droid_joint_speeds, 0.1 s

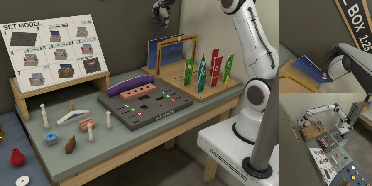R joints 6 32 61 -21 49 -26, 853 -103 1106, 13 -30 -95, 99 11 10, 19, tips 21 46 176, 33 87 178, 9 87 178, -14 57 94, -31 56 84. Torso joints 456. Base. Camera -344 761 1436, 76 -44 -48, -50 -86 1

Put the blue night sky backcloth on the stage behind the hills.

[0.18, 0.47, -0.57, 0.02, 0.04, -0.25, 0.86, 0.000, 0.000, 0.000, 0.000, 0.000, 0.000, 0.000, 0.000, 0.000, 0.000, 0.000, 0.000, 0.000, 0.000, 0.000, -0.001, 0.000, 0.000, 0.00]
